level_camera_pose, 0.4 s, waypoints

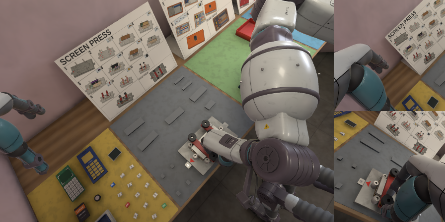R 97 576 141, 1 100 -1, -66 1 75, 11, tips 22 36 153, 23 79 155, 9 56 78. L -314 322 127, 0 100 0, 43 0 -90, 119, tips 21 14 152, 30 -130 154, 6 -130 154. Camera 648, -9 88 47, 99 10 0
R524644285501600499434501575011t500500500i500500500m500500500 L421581282500600500543500410119t500500500i500500500m500500500

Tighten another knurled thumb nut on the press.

R524644285501600499434501575013t500499500i500501501m500499501
